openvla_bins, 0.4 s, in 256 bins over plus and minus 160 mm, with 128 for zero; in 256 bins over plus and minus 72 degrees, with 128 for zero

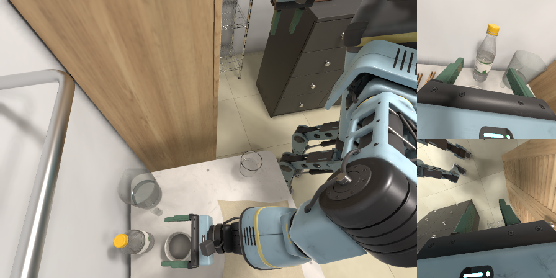R 242 -358 623, 2 49 87, -99 12 -4, 52. L -109 276 519, -96 15 21, -3 -88 48, 94. Camera 750, -2 -49 -87

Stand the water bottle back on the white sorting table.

done
